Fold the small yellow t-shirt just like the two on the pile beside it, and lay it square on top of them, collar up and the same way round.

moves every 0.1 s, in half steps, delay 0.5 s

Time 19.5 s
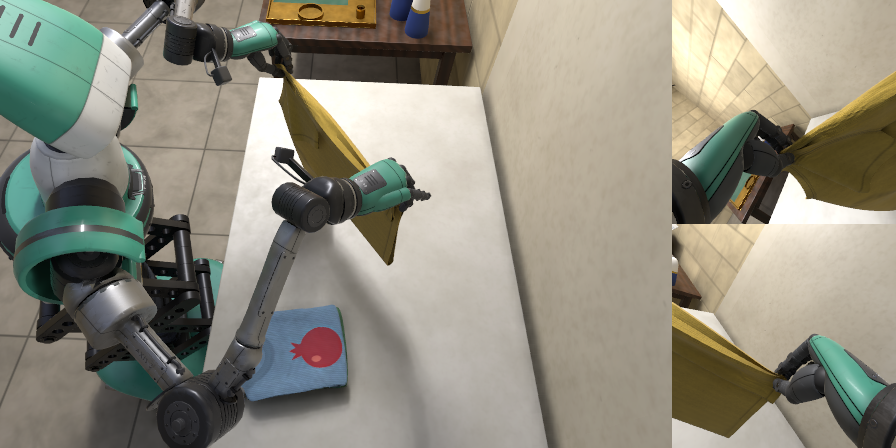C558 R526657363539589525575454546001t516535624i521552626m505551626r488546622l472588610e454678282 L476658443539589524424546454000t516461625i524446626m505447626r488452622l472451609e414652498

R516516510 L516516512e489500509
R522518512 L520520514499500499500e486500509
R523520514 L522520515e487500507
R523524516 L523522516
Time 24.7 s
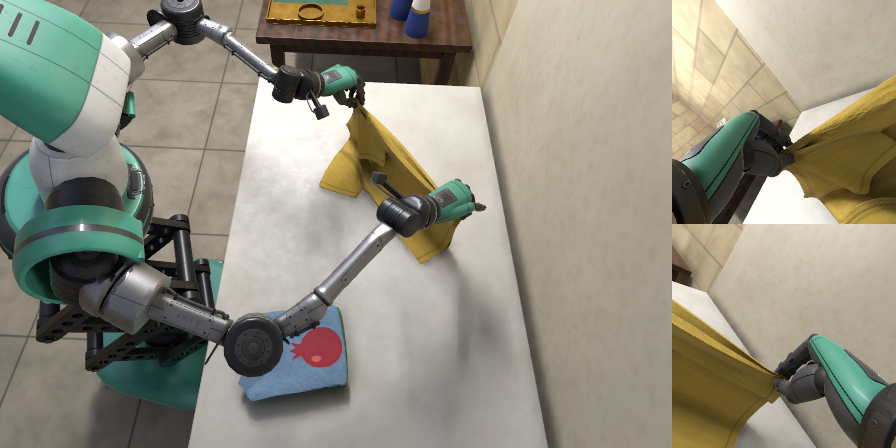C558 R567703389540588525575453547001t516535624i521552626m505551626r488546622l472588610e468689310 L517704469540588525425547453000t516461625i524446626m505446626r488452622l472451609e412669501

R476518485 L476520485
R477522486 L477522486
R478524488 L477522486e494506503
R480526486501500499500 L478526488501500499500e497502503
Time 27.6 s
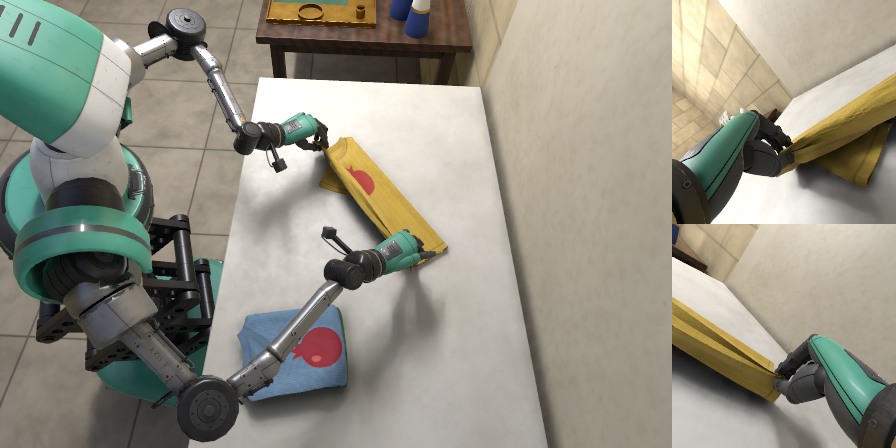C558 R545728376544586527573448545001t516536624i521552626m505551626r488546622l472588610e450700287 L496729455544586527427552455000t516461625i524446626m505446626r488452622l472451609e410681502

R483518489504500496500e473522494 L480518489503500497500
R480518492e467536499 L481518491504500496500
R481516491501500496500e460544504 L483516489
R481516488501500496500e459544505 L480516489501500496500
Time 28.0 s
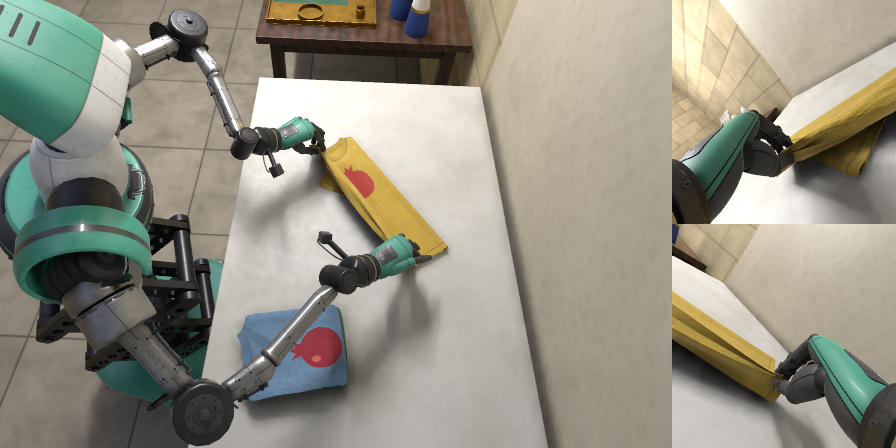C558 R543731374546585528572447544001t516536624i521552626m505551626r488546622l472588610e447701286 L493731454545585528428553455000t516461625i524446626m505446626r488452622l472451609e410682501

R480514486503500494500e456540505 L480512486503500494500
R480514489503500494500e460534504 L480512486
R483512489e466526504 L483512489503500497500
R488508492501500499500e476518502 L487510493
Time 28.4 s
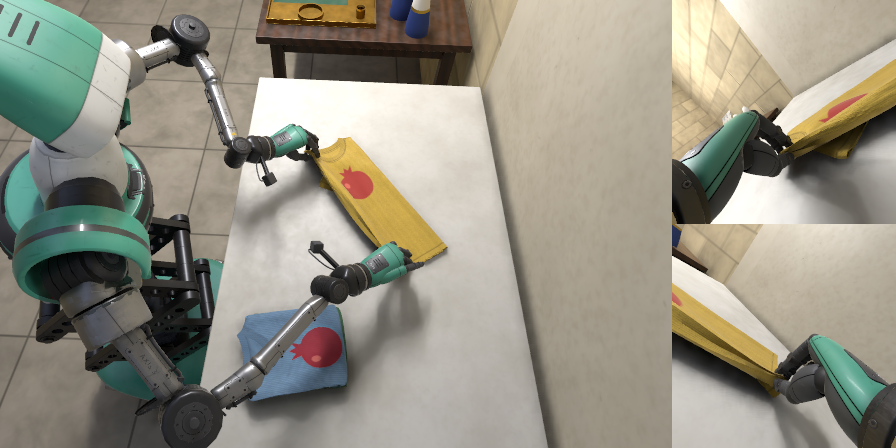C558 R539734372548583530571444543001t516536624i521552626m505551626r488546622l472588610e442705284 L490735451547583529430556456000t516461625i524446626m505446626r488452622l472451609e411685500

R493504496501500499500 L493504496501500499500
R497502497
hold
hold
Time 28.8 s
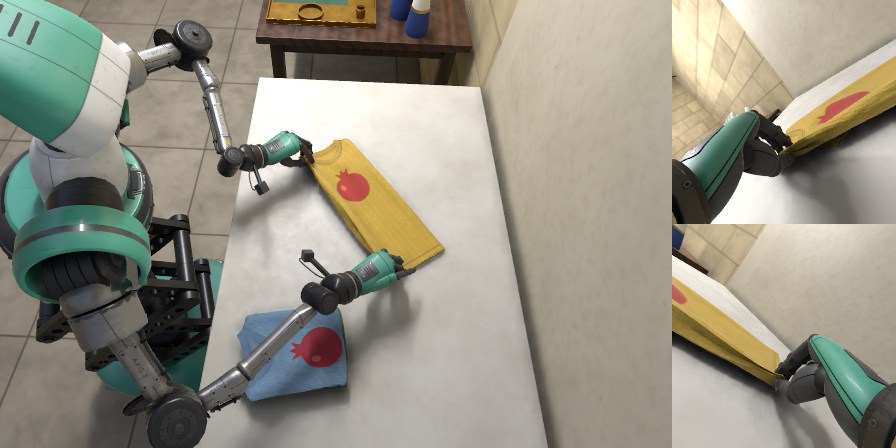C558 R535737370551580531569441542001t516536624i521552626m505551626r488546622l472588610e433714285 L486738449550581531432559457000t516461625i524446626m505446626r488452622l472451609e411687499

hold
hold
hold
hold
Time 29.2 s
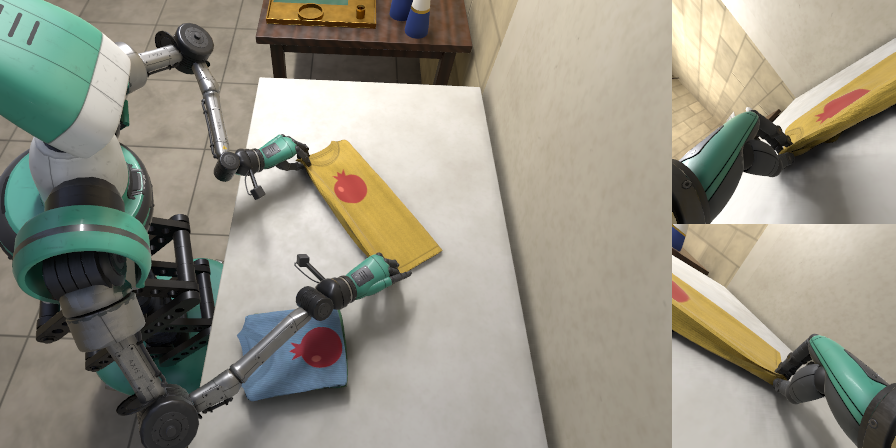C558 R533739368552580531568440542001t516536624i521552626m505551626r488546622l472588610e429716286 L484739448551580531432560457000t516461625i524446626m505446626r488452622l472451609e412689498

R499498499t502528487i498482492m500492495r499502500l500501500 L499500501501500499500t502472487i496517493m500508496r500499500l500499500
R499496499t501514495i500498499m499502498r499508501l500493501 Lt501487494i497506497m500499498r499493500l499493500
Rt499497499i500509499m499512499r499516501l500486501 Lt499506499i498491500m500490499r500483500l499482501
R500496500t499490500i499514500r499517500l500486500 L497500500t499513500i498489499m500489499r500486500l500482500
R500496500t498487501i499515500m500514500r500513499 L497498500t499515500i498486499m500488500r501492499
R497496500t499490501i499510499m500508500 Lt499510500i498492499m500494500r500493500l501494499
R497496500t500497500i500503499m500504500r501504500l501497499 L499494499t500503501i499497500r500495500
R497496500i500499499 Lt500499500i500501500l501499500
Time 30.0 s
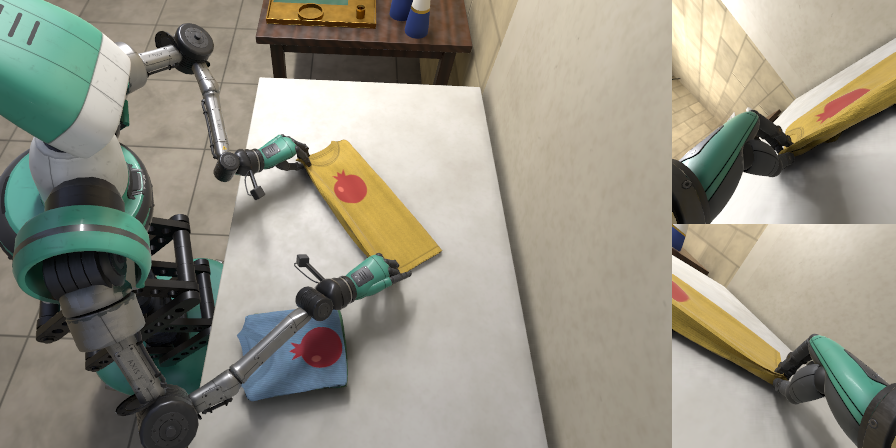C558 R533739368551580531568440542002t516536624i522553626m505552626r487549622l472587610e429716285 L484739448551580532432560458001t516461624i524445626m504445626r487450622l472449609e412689498

R500494500m500499500 L499494499
R499494499 Lt500499500m500500501
R499494499 L500494500
R497496500 L499496499
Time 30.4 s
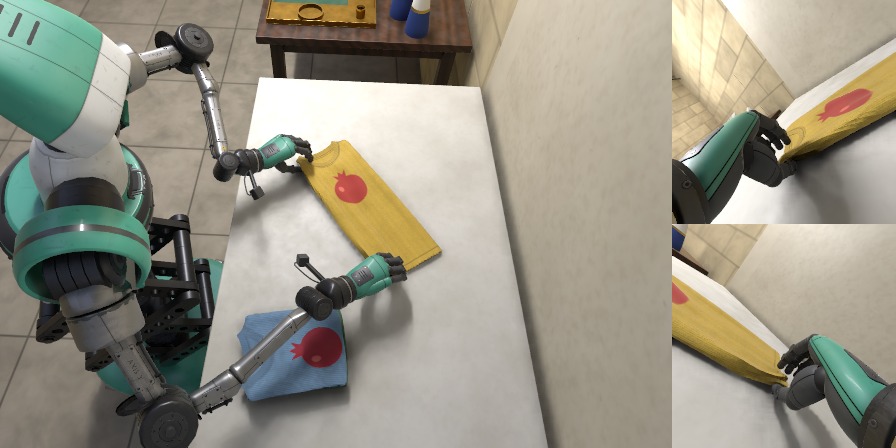C558 R533738368552580531568440542027t515526624i521569626m504568625r487566622l472573610e429716285 L483739448551580532432560458027t515474624i521432625m504432625r488436622l472431609e411689498

R497496500 L496496499
R496496499 L494496497
R494496494 L493496496
R490498493500498503500 L491498495499500501500
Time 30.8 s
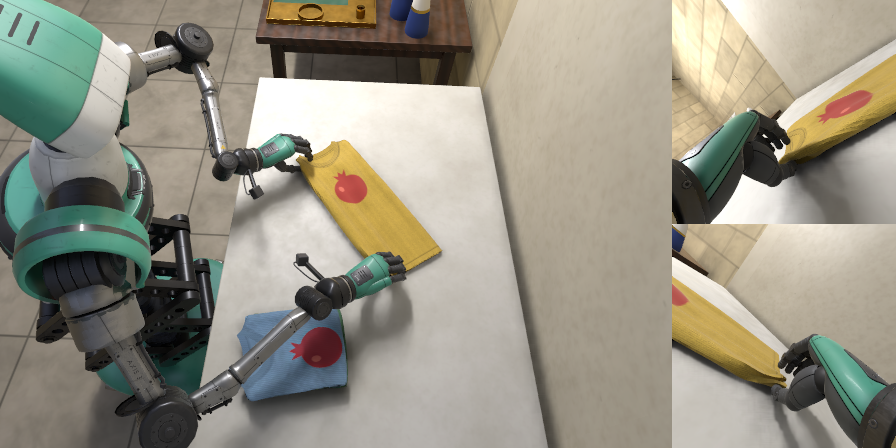C558 R533737368552580531568440542027t515526624i521568625m504568625r488568622l473570609e430715285 L483738448551580532432560458026t515474624i521433625m504432625r487432622l473430609e411689498

R487498493499498504500 L490498493
R487498493497500503500 L487498493499500504500
R487498493497500503500 L487496493499500504500
R488496492497500503500 L487494493499500504500
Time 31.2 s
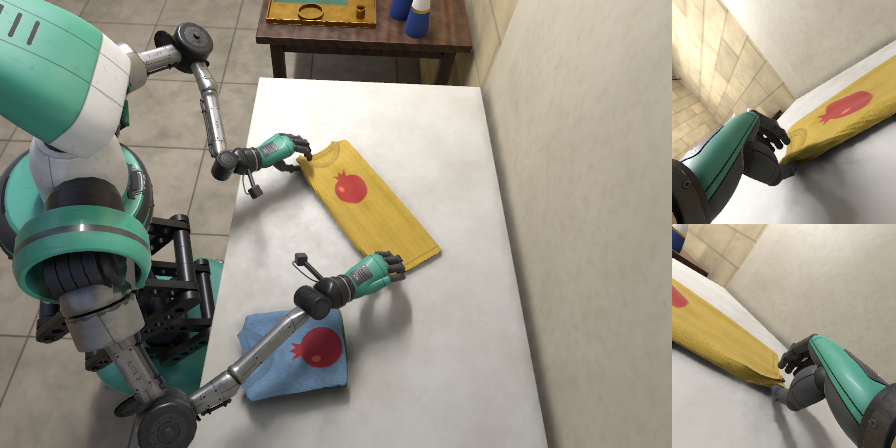C558 R532736368552580531568440542027t515526624i521568625m504567625r488568622l473570609e429715284 L483737448551580532432560458026t515474624i521433625m504432626r487432622l473430609e411688499

R488492492497500506500 L488492492497500506500
R487488490495500509500 L487490490495500509500
R488484492493500510500 L486486492493500510500e499486504
R489482495492500512500 L489482495492500512500
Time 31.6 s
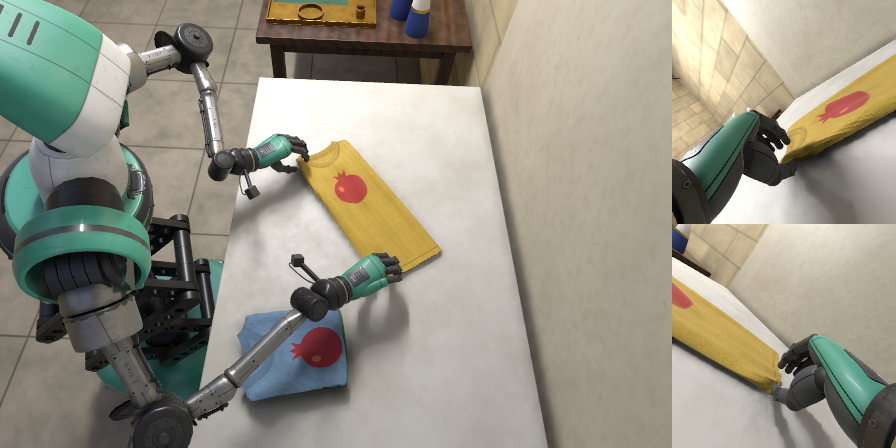C558 R530736366550581531569441543027t515526624i521568625m504567625r488568622l473570609e428713282 L481737446550581531432559457026t515474624i521433625m504432626r487432622l473430609e411689498

R493480496493500513500 L493480496492500512500
R496478499493500513500 L497480497493500513500
R501474499493500513500 L500476500493500513500
R501472501490500513500 L501472501493500513500
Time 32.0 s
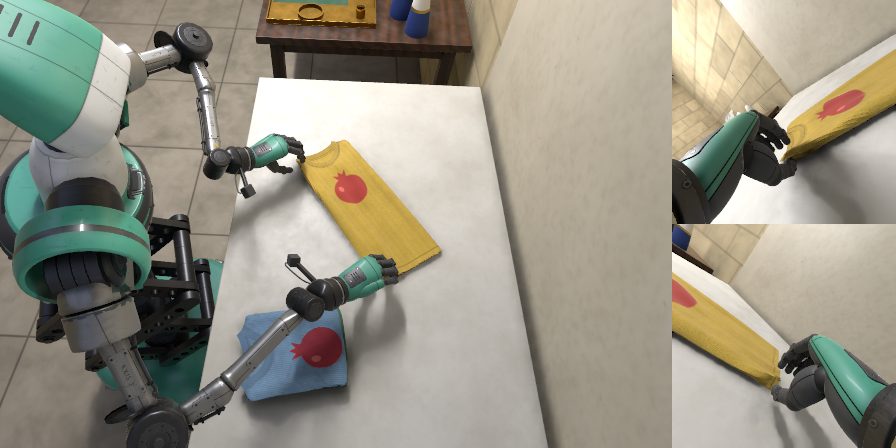C558 R527735365547584529571445544027t515526624i521568625m504567625r488568622l473570609e428709279 L478736444546584529429555456026t515474624i521433625m504432626r487432622l473430609e411688499

R504468501490500513500 L503466500490500513500
R503464503492500514500 L504464501490500513500
R506460503492500514500 L506462503492500514500
R507458504490500516500 L506458506492500514500
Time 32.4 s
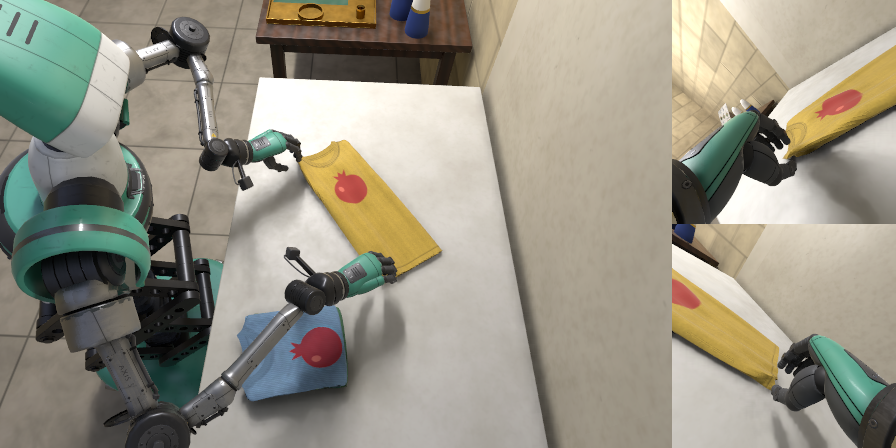C558 R525731364539589524576454546027t515526624i521568625m504567625r488568622l473570609e432703277 L476732443539589524425546453026t515474624i521433625m504432626r487432622l473430609e410685500

R509458505492500514500 L507458504492500514500e499472507
R506462506493500513500 L507462504490500513500e500474506
R504472504495500509500 L506472503493500510500
R503482503494500506500 L503484503
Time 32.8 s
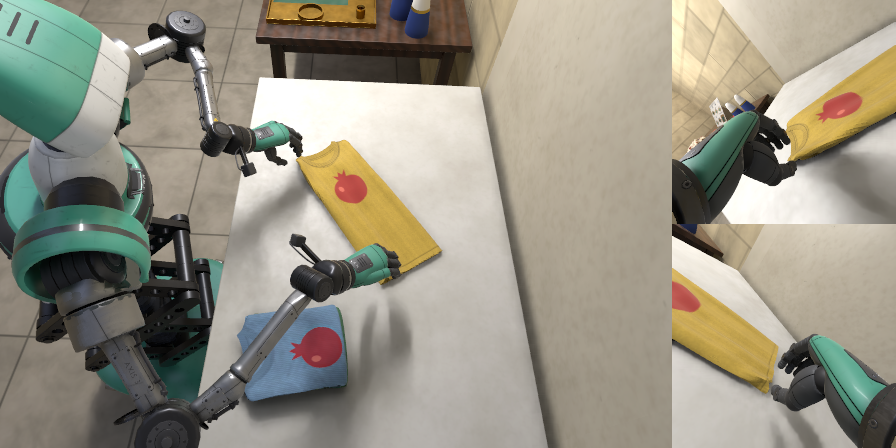C558 R526725364530593519580464549027t515526624i521568625m504567625r488568622l473570609e438699278 L476726443530593519421536451026t515474624i521433625m504432626r487432622l473430609e409682502

L501492501
L500498500500500500500
hold
hold
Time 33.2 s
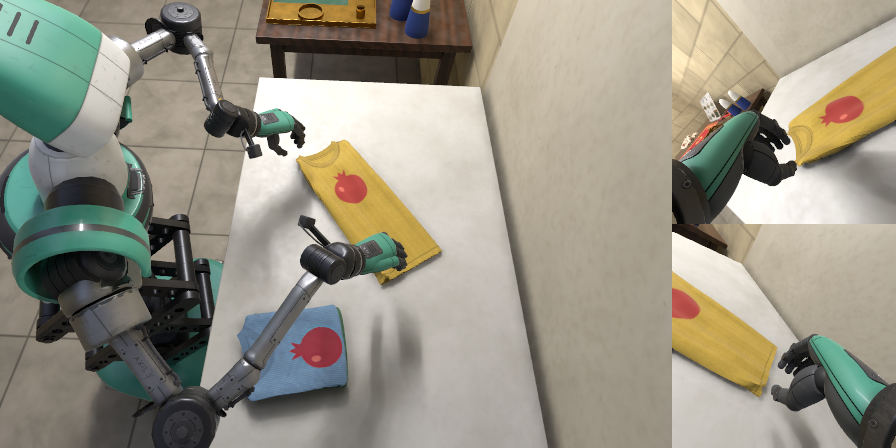C558 R527717364520597513583476551027t515526624i521568625m504567625r488568622l473570609e445698282 L477718444521597513418524449026t515474624i521433625m504432626r487432622l473430609e409677503

B500500496
B500500483
B500500465
B500500449
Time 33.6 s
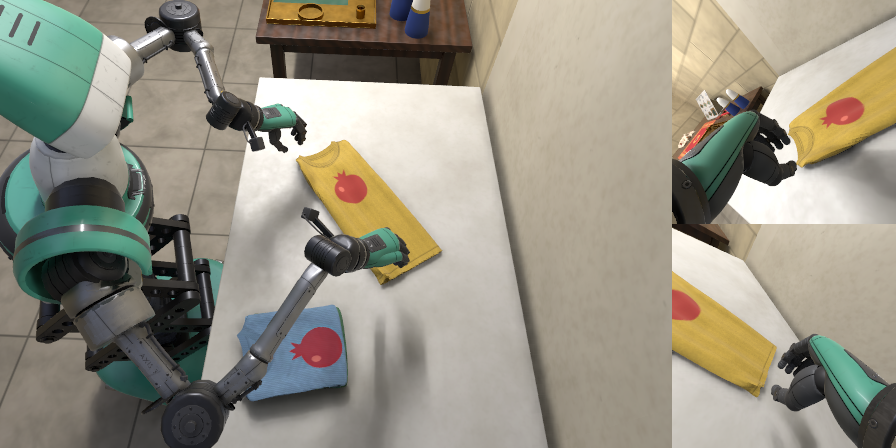C558 R527715365518598511583479551027t515526624i521568625m504567625r488568622l473570609e447698284 L478716444518598511417521448026t515474624i521433625m504432626r487432622l473430609e409676503

B500500439
B500500434
B500500434
B500500441
B500500454
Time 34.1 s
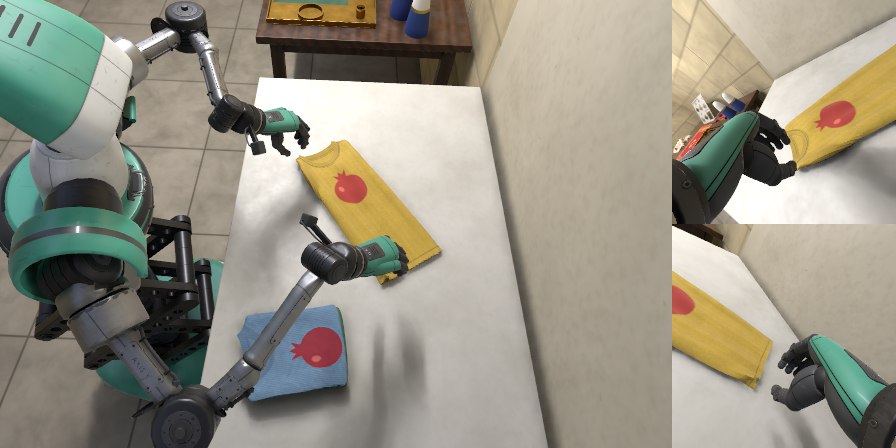C558 R526715358518598510586479547027t515526624i521568625m504567625r488568622l473570609e442698280 L480716439519598510415521453026t515474624i521433625m504432626r487432622l473430609e414676501

B500500471
hold
hold
hold
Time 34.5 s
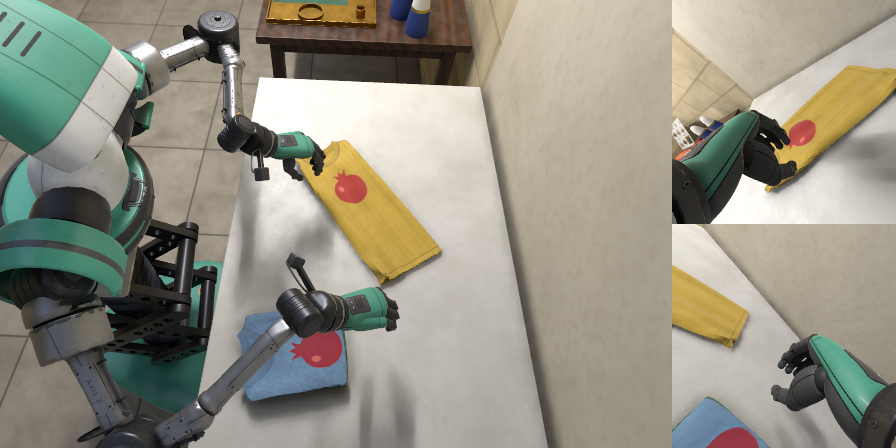C558 R519715329520598506593479531027t515526624i521568625m504567625r488568622l473570609e422698269 L489716418520598507407521469026t515474624i521433625m504432626r487432622l473430609e436676491

hold
L500498500
hold
hold
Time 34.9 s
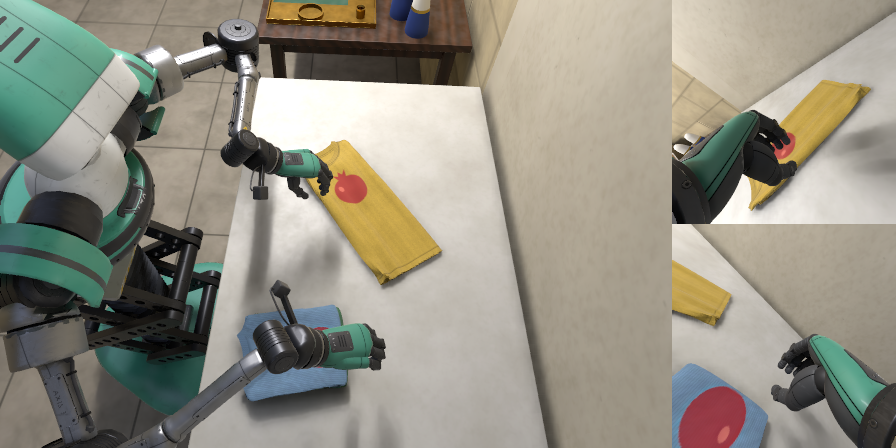C558 R513715316520598505595479522027t515526624i521568625m504567625r488568622l473570609e411698265 L492716407521598505405521478026t515474624i521433625m504432626r487432622l473430609e446676485

R499500504t500498500i500502500m500502500r500502500l500502500 L501500501500502500500t500501500i500499500m500499500r500499500l500499500
R499500510500502500500t500492500i500508500m500508500r500508500l500508500 L506500503500504500500t500507500i500493500m500494500r500493500l500493500
R498500517501506501500t500487500i500513500m500513500r500513500l500510500 L510500504499506501500t500512500i500488500m500488500r500490500l500489500
R498498526503508500500t500484500i500516500m500515500r500515500l500516500 L516498507497510503500t500516500i500484500m500486500r500485500l500485500
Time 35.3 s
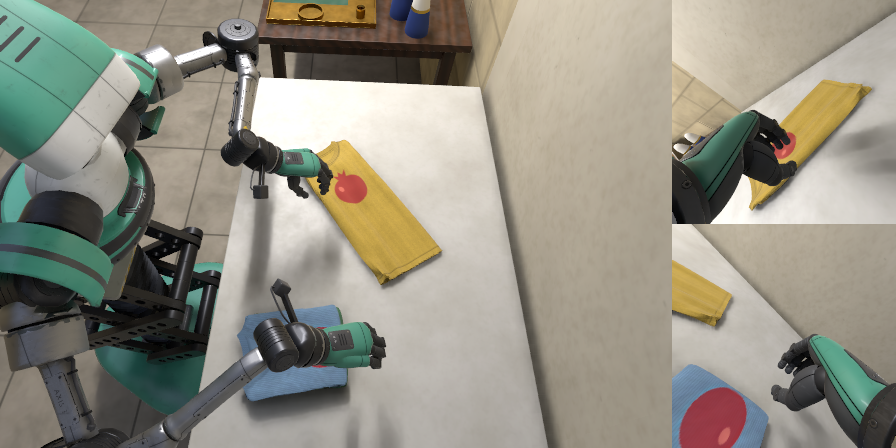C558 R513715316520598504595479522027t515526624i521568625m504567625r488568622l473570609e411698265 L492716407521598505405521478026t515474624i521433625m504432626r487432622l473430609e445676485

R498498540503512500500m500512500r500512500 L522498512497516503500t500513500i500487500m500487500r500488500l500487500
R497500550504514501500 L529500516496520504500r500491500
R496500562507518501500 L534502516496526507500
R495500569507522501500 L541502517496530507500
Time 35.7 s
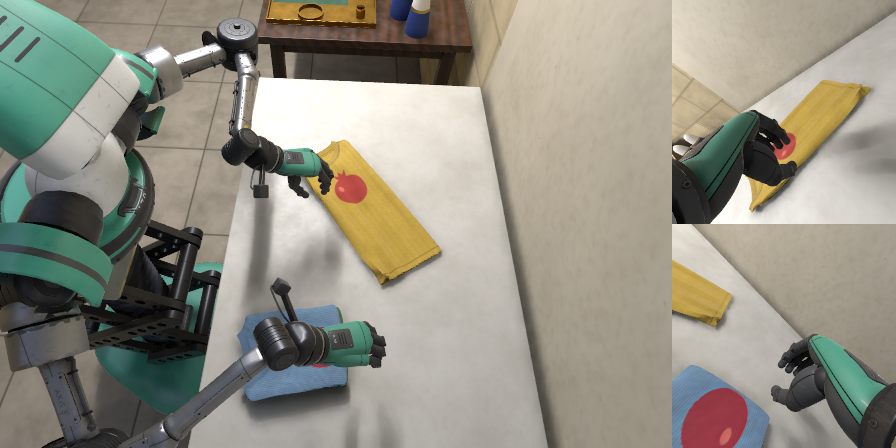C558 R513715317520598504595479522032t515524624i521570625m504570625r488570622l473573609e412698265 L492716408521598505405521479030t515475625i521431625m504431626r487430622l473428609e445676486

R493500577506524503500 L543500519494532506500
R495500578504524501500e548530560 L544500520493532507500
R495500578506524500500e545528563 L543500522493534507500
R495500575507524501500e547512555 L542500520493534507500
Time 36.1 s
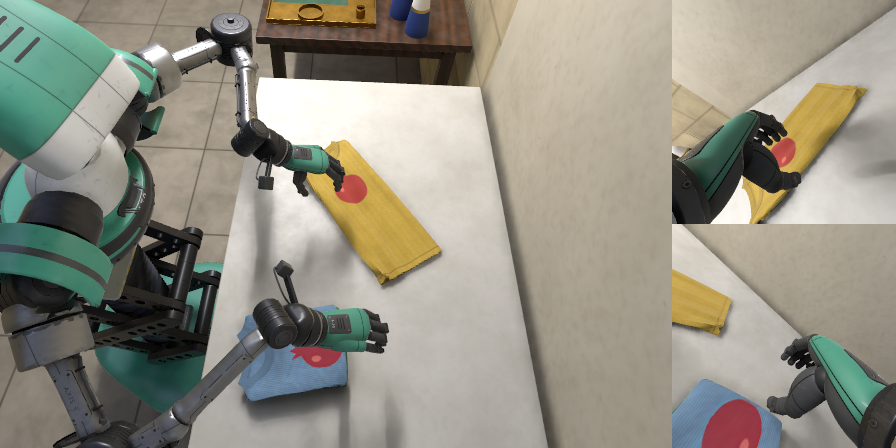C558 R513715324520598505597479513062t515508624i521586625m504586625r487586622l473588609e416701269 L497716410519598501402519489062t515491625i521414625m504415626r487415622l472411609e441675490

R495502572509524503500e551492545 L540502519494534506500
R495502572507524501500e552478541 L541502517494534506500
R495502569507524501500e552472541 L541502517494534506500
R495500569507524501500e551468545 L537502516494534506500
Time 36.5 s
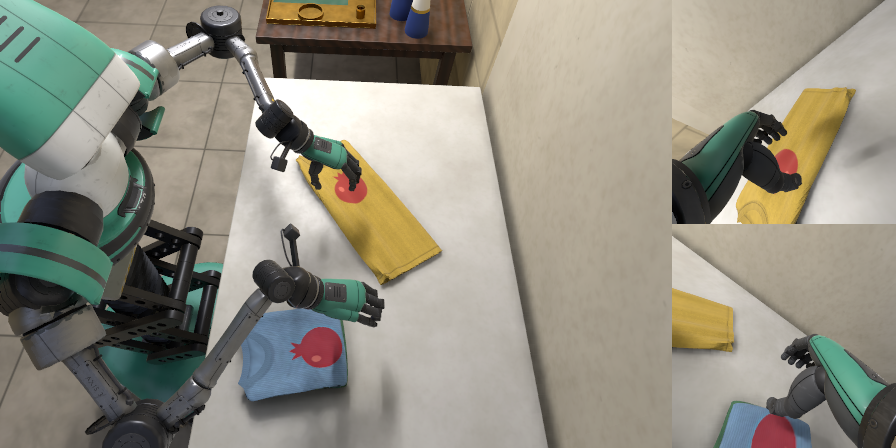C558 R512715340520598507598480496064t515507624i521586625m504586625r487587622l473589609e425707279 L506716413513599495401513511064t515493625i521414625m504414626r487413622l472411609e435674495

R496502568507524501500e549468550 L534504516494534506500
R495502567507524501500e547464553 L534504516494534506500
R495504567509524503500e544464556 L533504515496534507500
R496502565509524503500e540462560 L533504515496534507500
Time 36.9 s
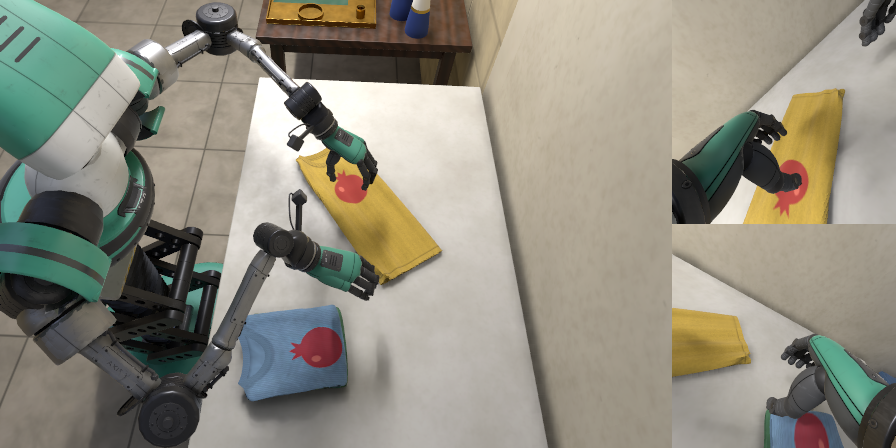C558 R511715355521597508596482477064t515507624i521586625m504586625r487587622l473589609e435706289 L514717417505599489407509535064t515493625i521414625m504414626r487413622l472411609e433673497

R494502564507524501500e535460561 L531506513496532507500
R496502562507524501500e531460563 L530504512496530504500
R494508561507522501500e526462563 L526508511496526504500
R494512561506522503500e520464563 L526514511497522503500
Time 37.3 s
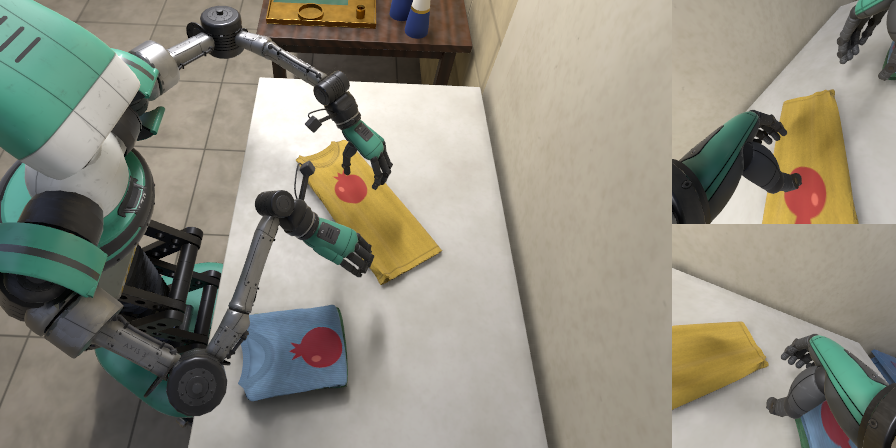C558 R510716370522597510590484460064t515507624i521586625m504586625r487587622l473589609e445700299 L521718421497599485417506556064t515493625i521414625m504414626r487413622l472411609e436674494

R496520560506520503500e516466562 L526520511497520503500
R494530558507518501500e511470561 L524526509497518503500
R496536554506518500500e507474559 L523530508499516501500
R496538551506518500500e501478559 L520530508499516501500
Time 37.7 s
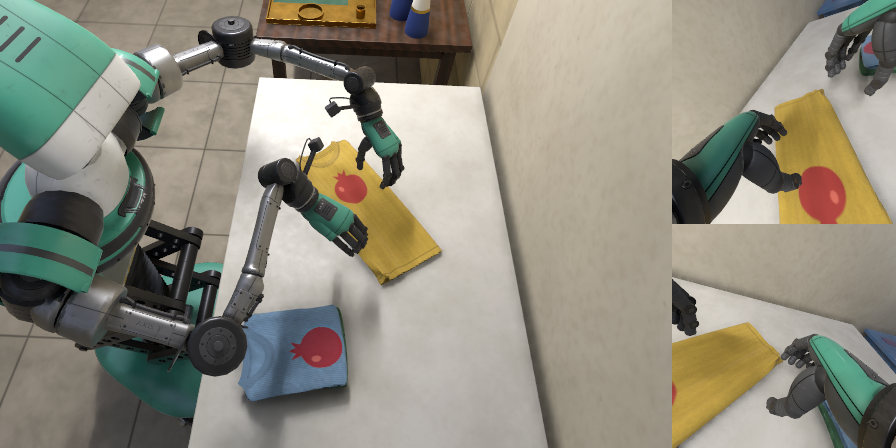C558 R509717383522597511582488444064t515507624i521586625m504586625r487587622l473589609e453691312 L528719423488598483432504573064t515493625i521414625m504414626r487413622l472411609e443676488

R497536544504516501500e498484554 L517528508500514503500
R497532535504512501500e497486547 L514524505500512503500
R496526527504510501500e497492535 L510518504499510501500
R498518520503508500500e496494527 L507512501500508500500
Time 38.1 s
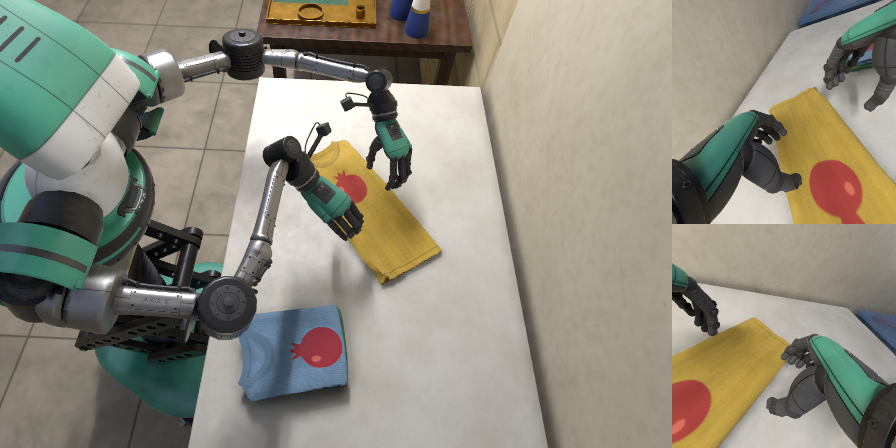C558 R508721396523597512573491432064t515507624i521586625m504586625r487587622l473589609e457685325 L532724425482597483444504583064t515493625i521414625m504414626r487413622l472411609e450679479

R499510513 L504508501
R499504507 L503504500500502500500
R499502501501502501500
hold
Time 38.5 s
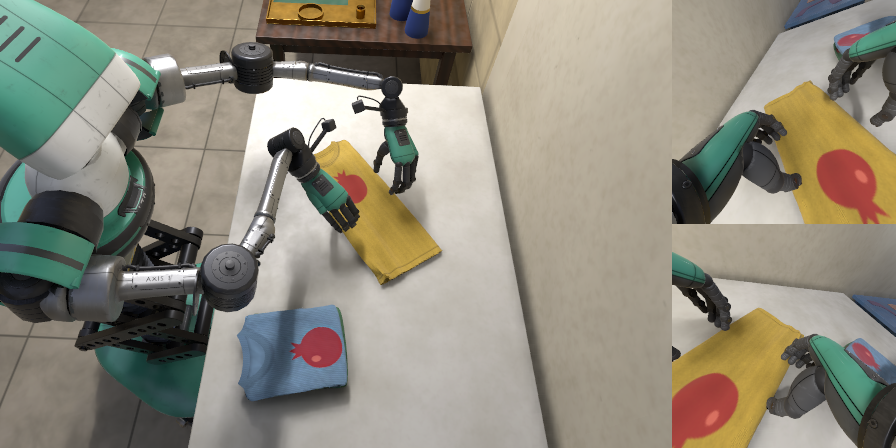C558 R507729406524596513564494424064t515507624i521586625m504586625r487587622l473589609e457681337 L536730427478596484453504588064t515493625i521414625m504414626r487413622l472411609e455681470

R500498500500500500500
hold
hold
hold
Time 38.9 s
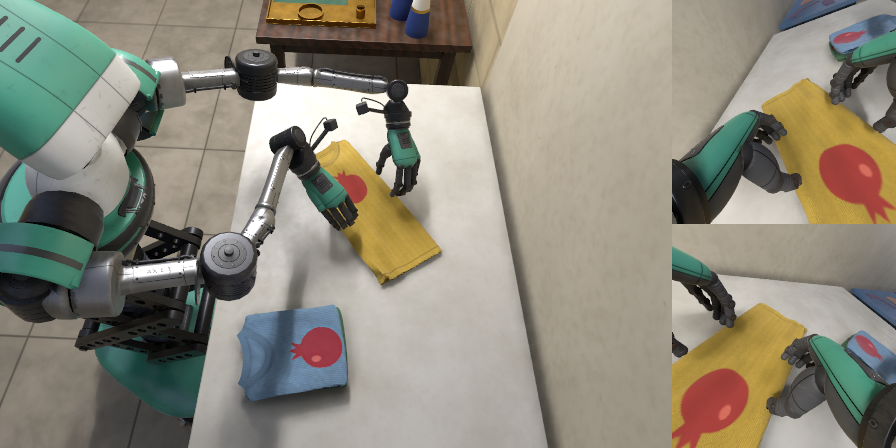C558 R507732409524596513562495421064t515507624i521586625m504586625r487587622l473589609e456680341 L537732427478596484456504590064t515493625i521414625m504414626r487413622l472411609e457681465

R500504500 L497504500
R501510501500502500500 L497510500500498500500
R502516504499504499500 L496516499
R502520504497504500500 L494520497500496497500
R503522503497504500500 L493522496
R504520501 L494520497500496497500
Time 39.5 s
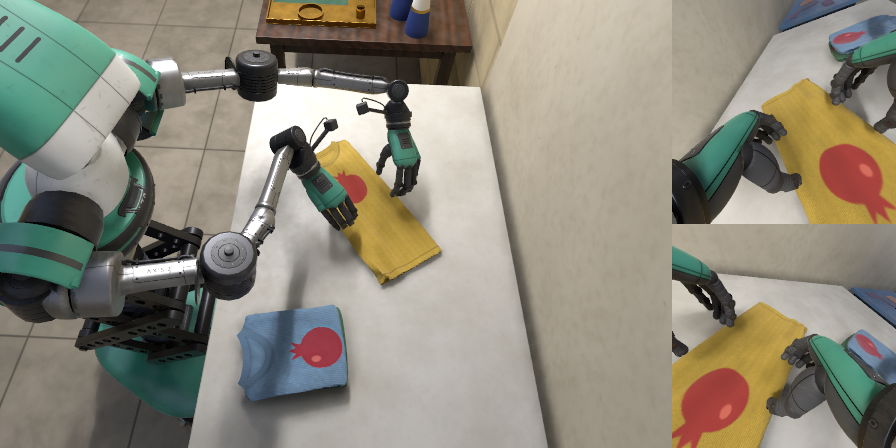C558 R507732409524596513561496421064t515507624i521586625m504586625r487587622l473589609e456680341 L537732427478596484456505590064t515493625i521414625m504414626r487413622l472411609e457681465

R503516503499502499500 L496516496499496499500
R501512501 L496512499
R501508501500502500500 L497506500
hold
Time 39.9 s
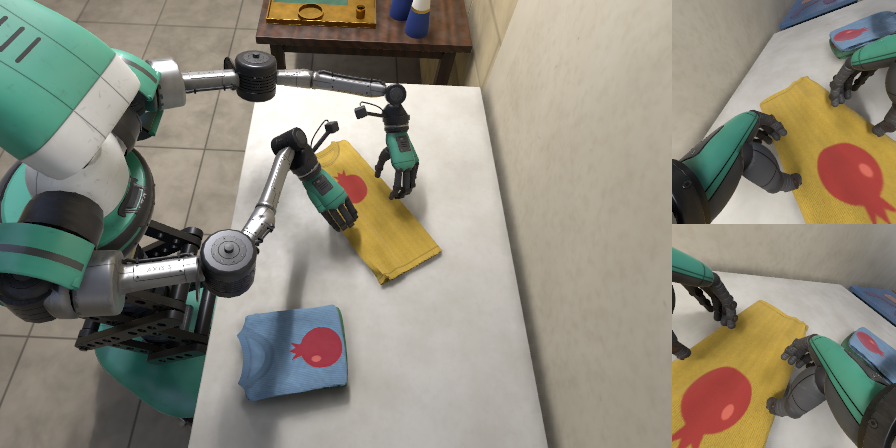C558 R508735409524596512560495420064t515507624i521586625m504586625r487587622l473589609e455682343 L536736427478596484455505589064t515493625i521414625m504414626r487413622l472411609e456683467

L500500500
hold
hold
L499500499
